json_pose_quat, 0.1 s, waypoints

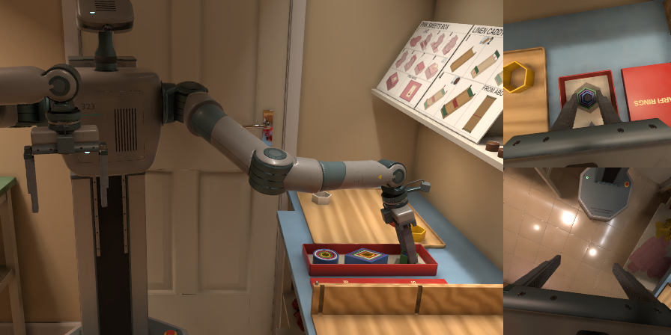R 510 -114 274, 0 0 -100, 0 100 0, 128. L 506 783 34, 8 33 -94, 97 -25 -1, 44. Base. Camera 1619 -95 694, -90 32 -30, 32 95 4
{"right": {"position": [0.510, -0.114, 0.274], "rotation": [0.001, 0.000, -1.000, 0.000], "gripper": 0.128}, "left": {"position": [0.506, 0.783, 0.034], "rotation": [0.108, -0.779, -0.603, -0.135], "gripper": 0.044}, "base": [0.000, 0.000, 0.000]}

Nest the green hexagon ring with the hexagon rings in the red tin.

{"left": {"position": [0.506, 0.782, 0.031], "gripper": 0.036}}
